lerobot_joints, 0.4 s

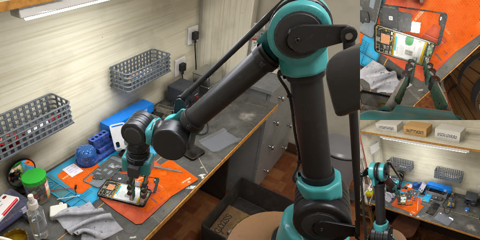R joints -62 18 141 -1 86 84, 455 400 39, 6 5 -100, -37 -92 -7, 19. Camera -313 411 795, 83 -15 -53, -16 -99 2
{"j1.pos": -61.5, "j2.pos": 17.9, "j3.pos": 141.4, "j4.pos": -1.4, "j5.pos": 85.6, "j6.pos": 83.6, "grip.pos": 17}

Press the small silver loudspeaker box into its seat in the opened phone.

{"j1.pos": -62.6, "j2.pos": 6.2, "j3.pos": 130.0, "j4.pos": -1.5, "j5.pos": 85.3, "j6.pos": 84.4, "grip.pos": 51}
